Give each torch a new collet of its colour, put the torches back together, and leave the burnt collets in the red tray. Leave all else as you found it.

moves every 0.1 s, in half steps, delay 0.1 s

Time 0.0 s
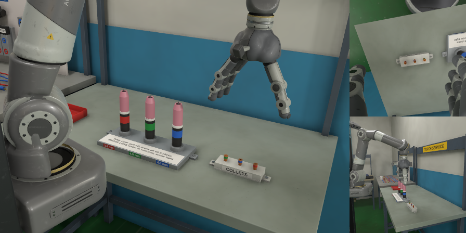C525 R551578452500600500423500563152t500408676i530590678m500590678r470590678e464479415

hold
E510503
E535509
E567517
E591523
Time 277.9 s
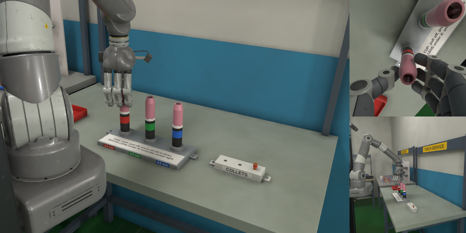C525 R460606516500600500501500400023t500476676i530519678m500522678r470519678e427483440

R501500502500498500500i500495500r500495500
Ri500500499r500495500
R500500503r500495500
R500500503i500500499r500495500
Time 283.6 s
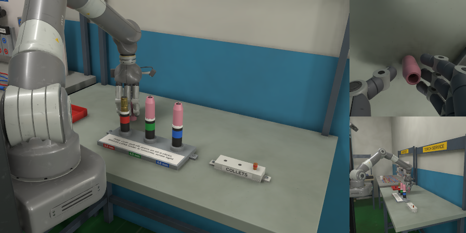C525 R461630556503600491501491400039t500468676i530529678m500531678r470529678e423515481

R501420492503508500500t500501500i500499500m500498500r500499500
R501408476503510500500
R500404454501514502500r500501501
R503404439503516500500
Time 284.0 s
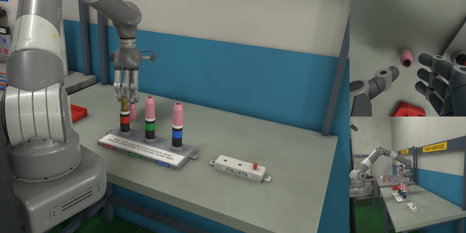C525 R461614553502600493496493400034t500471676i530528678m500528678r470527678e423507474

R502406429503516500500
R503418416504518502500
R505434407501518502500
R504462399501516502500
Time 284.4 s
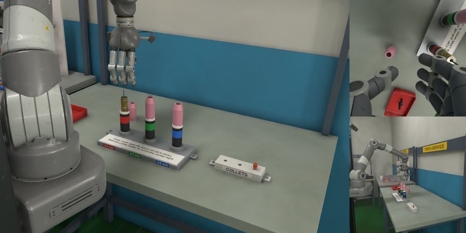C525 R462592535501600498481498402035t500470676i530528678m500528678r470528678e424488450

R504492405501514502500
R501522428500510500500
R502544455499508498500
R499556480499508498500
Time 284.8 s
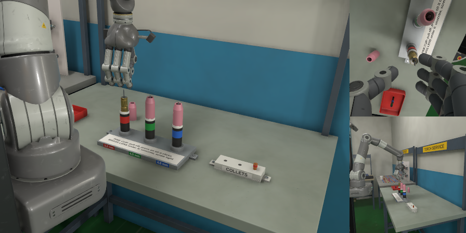C525 R463592518500600500472500404035t500470676i530528678m500528678r470528678e427481436

R501556494500506500500
R502552499500504500500
R500542500
R500524500502502499500
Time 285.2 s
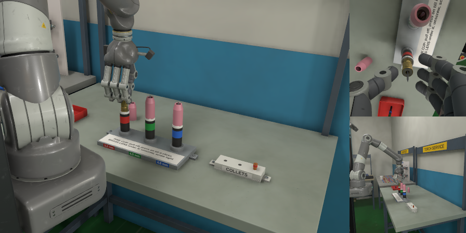C525 R463604516500600499468499405035t500470676i530528678m500528678r470528678e425484442

hold
hold
hold
Rt500504500i500496500m500495500r500495500
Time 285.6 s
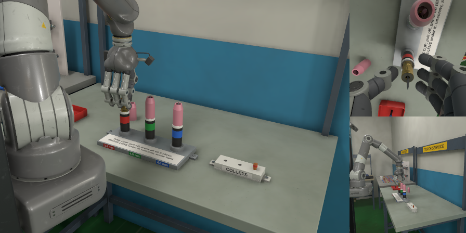C525 R463606516500600500467500405035t500470676i530528678m500528678r470528678e425484442

R500500500500498500500t500505500i500495500
Rt500505500i500495500m500495500r500494500
R501500502t500505500i500495500m500495500r500494500
R500500503500498500500t500505500i500495500m500495500r500494500
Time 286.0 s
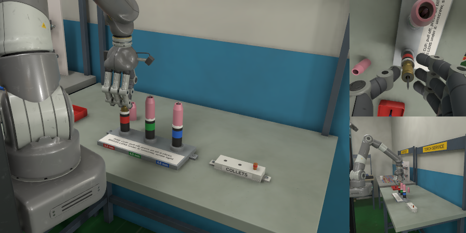C525 R463606516500600500468500405025t500475676i530523678m500523678r470522678e425484442

R500500503t500505500i500495500m500495500r500494500
Rt500505500i500495500m500499500r500494500
R502500503t500505500i500495500r500494500
R502500506500498500500t500499500i500495500r500494500
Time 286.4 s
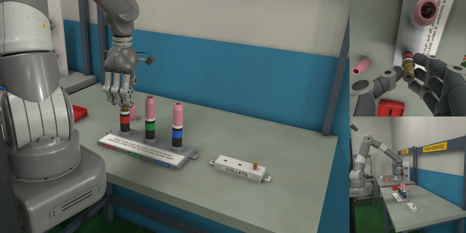C525 R463606517500600500469500405019t500480676i530516678m500522679r470514678e425484442

R501500504500496500500t500499500i500495500r500494500
R500500503500486500500i500495500r500494500
R500500503501468502500i500495500m500497499
R498500501501436502500i500495500
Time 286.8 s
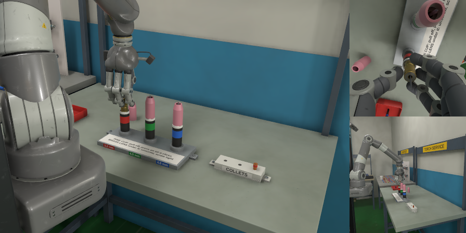C525 R463606517500600500477500403021t500479676i530511678m500524679r470508679e425484443

R497500500500406500500t500507498i500497499m500493498r500496498
R496500501500394500500t500521491i500492495m500485495r500490495
R496500501500392500500t500532483i500486492m500479492r500484491
R496498498500392500500t500531482i500486493m500476491r500485492
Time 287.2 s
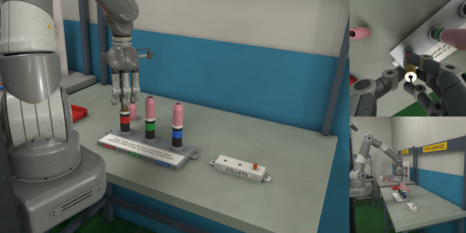C525 R462606517500600500545500411016t500485674i530504675m500524679r470500675e430483441

R499498496501394502500m500473490r500490495
R505498496503394500500t500525486m500470489
R506498495503394500500m500468488r500498500
R507498499501396502500
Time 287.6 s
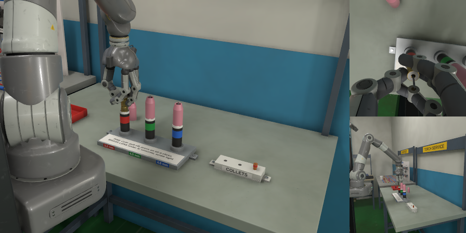C525 R460606516500600500598500481014t500490672i530492670m500527680r470488669e435482439

R508498501501398502500i500499500
R507498502501398502500
R507498502501398502500e508500497
R507498505501398502500t500525486m500467487
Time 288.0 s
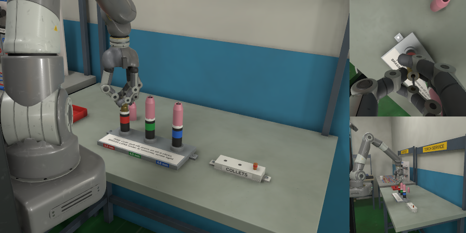C525 R461606514500600499584500555014t500489673i530492670m500527680r470488669e438481437

R505498506501398502500
R503498508501400502500
R503498508501400502500
R501498507500398500500
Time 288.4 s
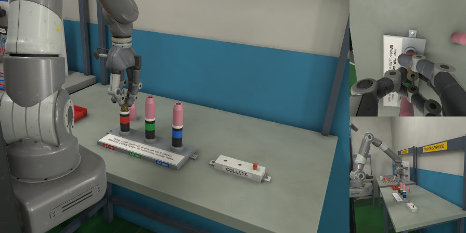C525 R463606514500600500522500598014t500489673i530492670m500526679r470488669e440481436

R499498508500398500500
R498498507498398501500
R495498507498400501500
R495498507498400501500
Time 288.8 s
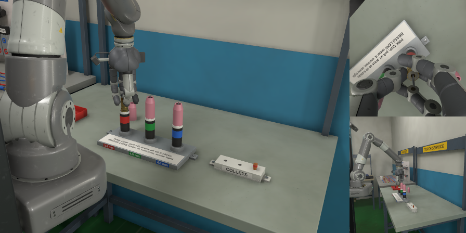C525 R465606515501600500456500590014t500489673i530492670m500527679r470488669e442481436

R494498505498398501500
R492498503500398500500
R491498502500400500500
R491498502498400501500t500524487i500499500m500466487r500499500
